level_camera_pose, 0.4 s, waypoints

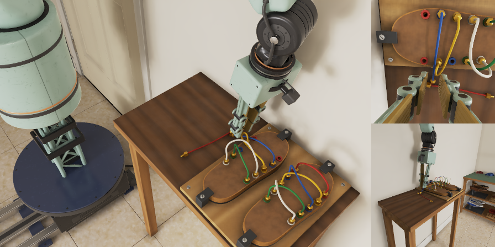R 149 685 587, -10 99 14, -82 0 -57, 23. Base. Camera 760, 0 75 66, 100 0 0
R537671397490599514418500443023 B500500500

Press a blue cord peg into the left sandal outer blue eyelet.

R537673398490599514418500443023
